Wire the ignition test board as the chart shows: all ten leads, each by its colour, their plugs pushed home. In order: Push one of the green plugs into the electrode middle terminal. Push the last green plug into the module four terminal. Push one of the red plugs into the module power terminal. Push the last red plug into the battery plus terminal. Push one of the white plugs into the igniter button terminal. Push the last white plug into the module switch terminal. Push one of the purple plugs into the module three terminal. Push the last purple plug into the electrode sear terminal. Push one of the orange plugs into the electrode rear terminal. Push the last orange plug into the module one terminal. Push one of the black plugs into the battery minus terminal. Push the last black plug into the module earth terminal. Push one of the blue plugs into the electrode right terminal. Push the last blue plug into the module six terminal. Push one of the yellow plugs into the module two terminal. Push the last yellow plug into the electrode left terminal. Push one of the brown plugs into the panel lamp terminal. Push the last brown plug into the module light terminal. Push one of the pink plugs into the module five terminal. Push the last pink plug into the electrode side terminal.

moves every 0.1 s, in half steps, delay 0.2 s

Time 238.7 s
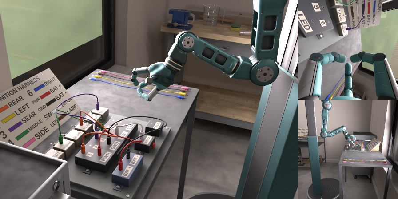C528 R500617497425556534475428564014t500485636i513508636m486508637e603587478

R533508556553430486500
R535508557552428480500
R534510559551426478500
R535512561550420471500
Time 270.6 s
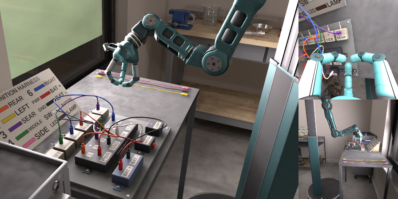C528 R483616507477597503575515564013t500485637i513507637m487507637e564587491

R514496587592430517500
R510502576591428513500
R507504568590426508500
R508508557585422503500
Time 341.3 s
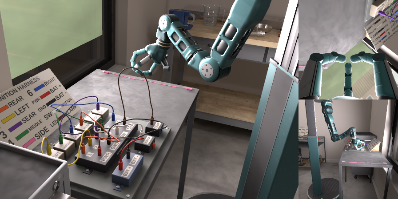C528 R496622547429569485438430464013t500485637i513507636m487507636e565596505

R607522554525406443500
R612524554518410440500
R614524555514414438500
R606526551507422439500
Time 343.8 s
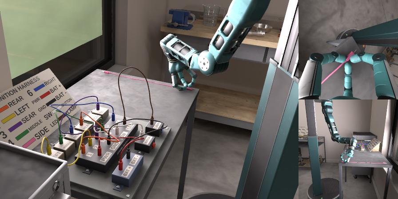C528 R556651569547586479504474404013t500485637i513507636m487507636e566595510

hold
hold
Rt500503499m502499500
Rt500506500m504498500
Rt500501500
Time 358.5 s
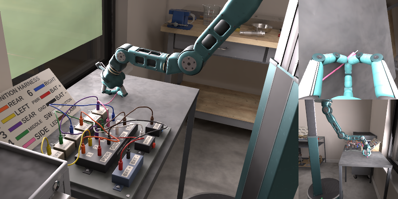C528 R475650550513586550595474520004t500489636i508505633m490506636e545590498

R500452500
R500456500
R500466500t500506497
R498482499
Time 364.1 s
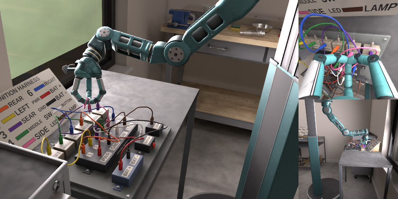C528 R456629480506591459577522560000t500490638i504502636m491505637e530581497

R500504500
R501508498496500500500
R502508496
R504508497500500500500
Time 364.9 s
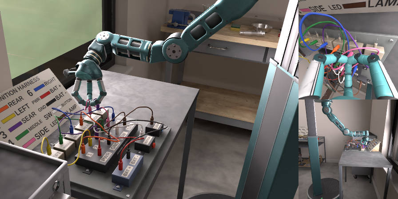C528 R457631480507588453577525558000t500490638i504502636m491505637e529580498

R500516500t500513490i485492487m515491486
Rm516491486
hold
hold
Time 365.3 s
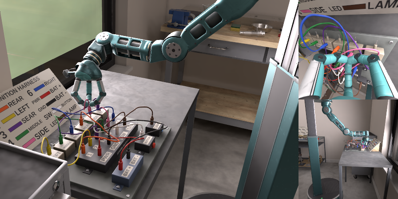C528 R456632480506588453577526558001t500490637i504502636m491505637e529579498

hold
R504502500
R504490500
R501486498
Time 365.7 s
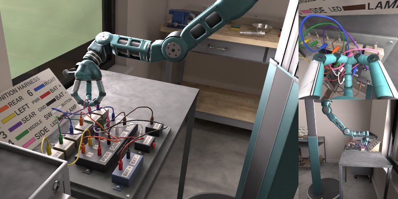C528 R456632480506588453577526558000t500490638i504502636m491505637e529579498

R501486498t500512491i487492488m514492488
Rt500510493i489494491m512493491
hold
R500500500t500510492
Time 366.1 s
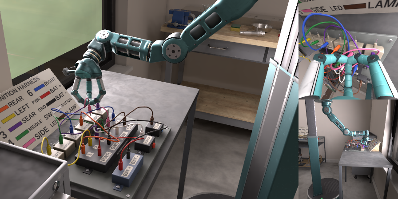C528 R457629480507588453578525558000t500490638i504502636m491505637e530580498

Rm512493490
hold
R500502500
R500504500
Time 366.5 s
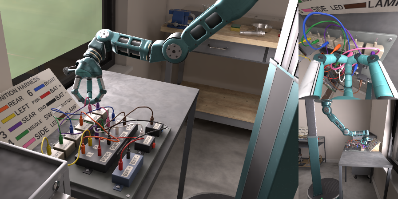C528 R457629480507588453578525558000t500490638i504502636m491505637e530580498

R500506500
R498506499
R501508498
R501508498
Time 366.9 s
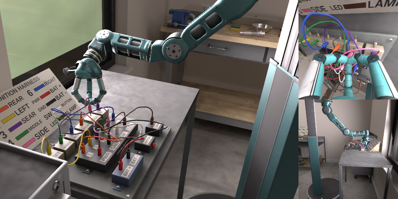C528 R457630480507588453578525558000t500490638i504502636m491505637e529580498

R503510499
R500510500t500511492i488493490
R500514500501500498500t500512491i487492488m514492488
R500518500t500513490i485492487m515491487
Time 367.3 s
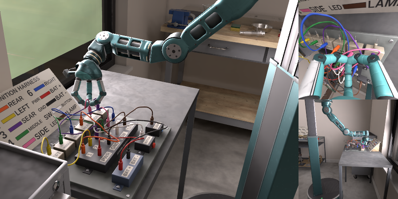C528 R457631480507588453577525558000t500490638i504502636m491505637e529580498

Rt500514489i485491486m516491486
hold
R505518498
hold
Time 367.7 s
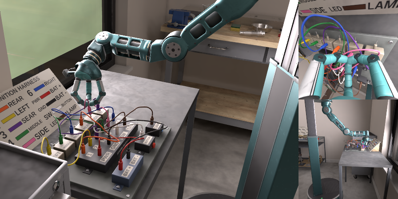C528 R456631480506588453578525558000t500490638i504502636m491505637e529579498

hold
R505506498
R505494498
R504488497
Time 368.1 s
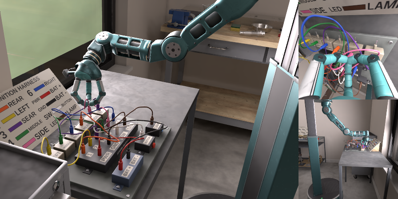C528 R456631480506588453578525558000t500490638i504502636m491505637e529579498

R501486498t500512491i487492488m514492488
Rt500510493i489494491m512493491
Rt500510492
hold
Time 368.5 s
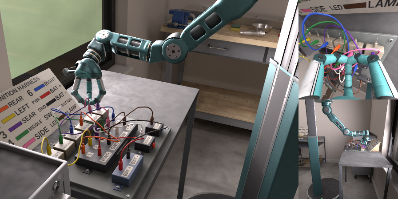C528 R457629480507588453578524558000t500490638i504502636m491505637e529580498

hold
hold
hold
hold
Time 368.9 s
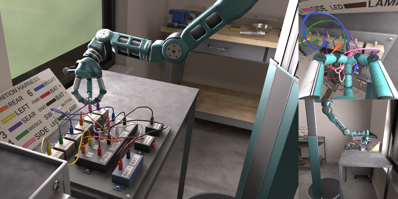C528 R457629480507588453578524558000t500490638i504502636m491505637e529580498

R499500502500500504500
R498500504500500509500
R498502504502500510500
R498502504502500510500
R499504502
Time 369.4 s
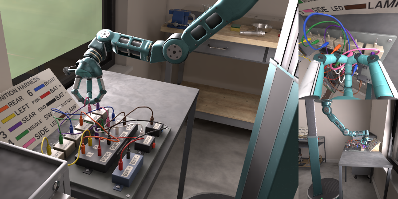C528 R456629480504588454577527558000t500490638i504502636m491505637e531581498

R500506500
R501508498
R501510498
R501510498
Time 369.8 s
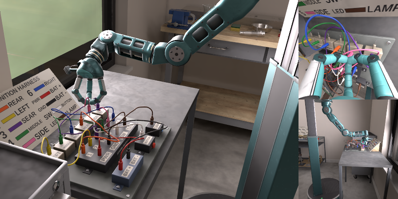C528 R456630480501589454576529558000t500490638i504502636m491505637e532582498

R500510500
R500510500
R499512502t500511492i488493490m512493490
Rt500512491i487492488m514492488
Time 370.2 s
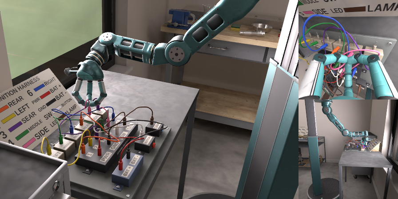C528 R456632480501589454576529558000t500490638i504502636m491505637e532582498

R500506500t500513490i485492487m515491487
Rt500514489i485491486m516491486
hold
R500506500
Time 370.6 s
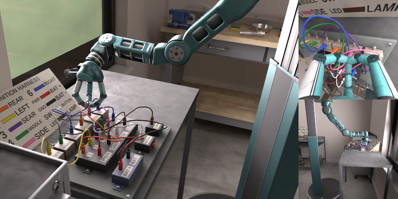C528 R456633480501589454576529558000t500490638i504502636m491505637e532582498

R500512500
R500520500
R502528501
R502534501
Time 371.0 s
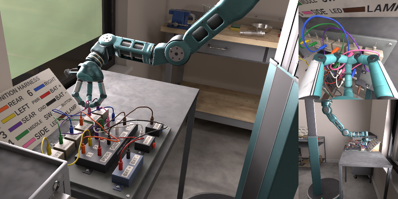C528 R456633480501589454575530558000t500490638i504502636m491505637e531581498

R500532500
R499530502
hold
hold
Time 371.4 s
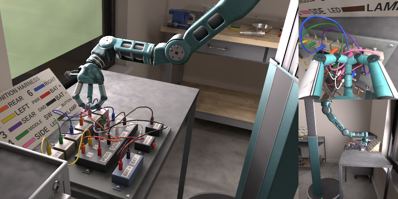C528 R456635480500589453575531558000t500490637i504502636m491505637e531581498

R498530499
hold
R498528499t500514490m516491487
R498514499501500498500t500510493i491495492m512493491
R499500502500500500500t500502497i501501498m503498497
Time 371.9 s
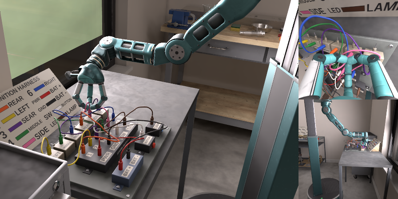C528 R456635480500588453575531558001t500490637i504502635m491505636e531581498

R499492502t500496499i508505501m497502500
R497482507t500495499i510506501m496502500
R493462528t500495500i510506502m496502500
R492450549t500498500i505503501
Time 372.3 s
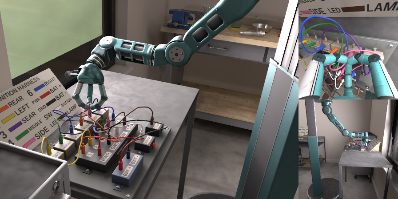C528 R456634481500588453575531558005t500488636i508504635m489506636e532582498

R488448561
R487458560i499500500
R490474540
hold
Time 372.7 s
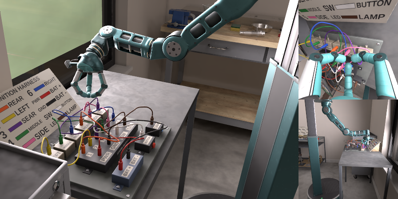C528 R454625490500588453575531558015t500484636i514508637m486508637e528577504

Rm501500500
hold
hold
hold
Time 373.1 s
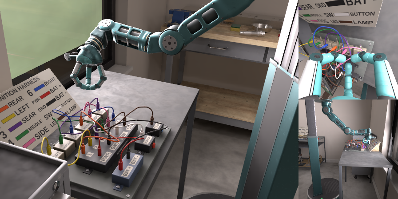C528 R453622494500588453575531558014t500485636i514508636m487508637e527575506

R505492503t500494500i505503500m495503500
R515484505500502500500t500490500i508505500m491505500
R535476510499506502500
R555474515498510504500
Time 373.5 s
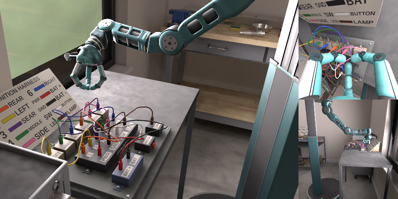C528 R454621494500588453575531558023t500479636i517510636m483510636e529577505

R575472520497512505500
R590470525497514505500
R603468530497516505500
R613468532495518506500
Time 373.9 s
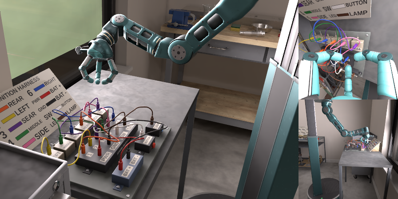C528 R466616498493588453578534552034t500475636i522512636m478513637e543588504

R625468536495518506500
R631468537495520506500
R633468537495520506500
R631472537495520506500
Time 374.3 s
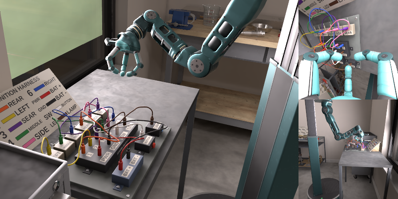C528 R493608506481586452583540538034t500474636i522513636m478513637e562597502

R623476535495518506500
R610482531497516505500
R590492525498512504500
R566502520497510501500
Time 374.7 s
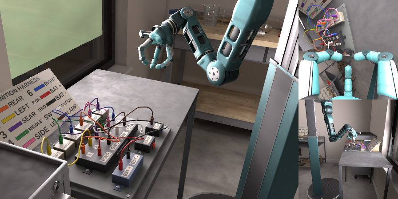C528 R515603513470583453585546526034t500474636i522513636m478513637e576600497

R538512514497506501500
R519516507
R505512503
hold
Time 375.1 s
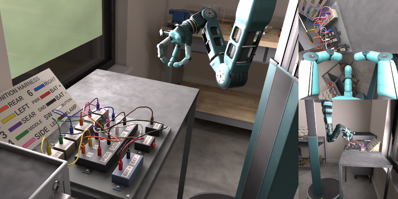C528 R527604516465582454586548520034t500474636i522513636m478513637e580601494

hold
R500500500
hold
hold
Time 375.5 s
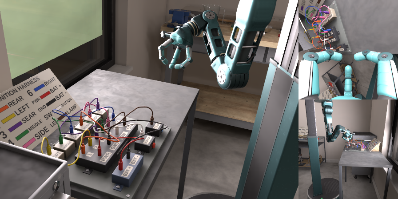C528 R528605516466582454586547520034t500474636i522513636m478513637e580601494

hold
hold
hold
hold
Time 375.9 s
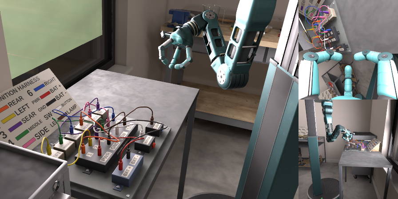C528 R528605516466582454586547520034t500474636i522513636m478513637e580601494

hold
hold
hold
hold
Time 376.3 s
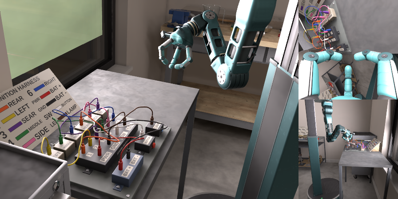C528 R528605516466582454586547520034t500474636i522513636m478513637e580601494

done
